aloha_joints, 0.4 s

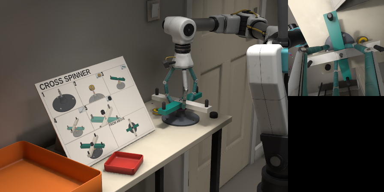R joints 99 47 -86 115 -87 94 -65, 449 -124 875, 0 0 -100, 68 -73 0, 62, tips 0 -32 199, 34 20 200, -35 20 200. Torso joints 246. Base. Camera -398 1278 1476, 56 -76 -33, -81 -59 -1
[1.729, 0.823, -1.502, 2.009, -1.521, 1.645, -1.129, 0.35, 0.000, -0.032, 0.199, 0.034, 0.020, 0.200, -0.035, 0.020, 0.200, 0.246, 0.000, 0.000, 0.000]

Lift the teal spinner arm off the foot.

[1.729, 0.823, -1.502, 2.009, -1.521, 1.645, -1.129, 0.32, 0.000, -0.022, 0.199, 0.034, 0.020, 0.200, -0.035, 0.019, 0.200, 0.246, 0.000, 0.000, 0.000]
